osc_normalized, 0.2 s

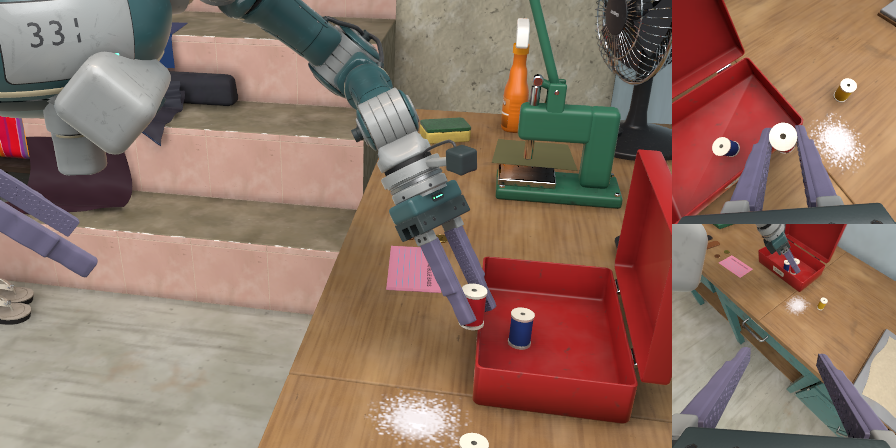R 279 -63 267, 13 68 -72, 99 -12 7, 80. L 362 331 102, 60 11 -80, 19 -98 1, 27. Camera 868 -181 566, -75 49 -46, 55 84 -1

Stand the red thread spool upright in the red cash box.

[0.000, 0.000, 0.000, 0.000, 0.000, 0.000, -1.00, 0.049, 0.210, -0.001, 0.009, -0.001, 0.231, 1.00]
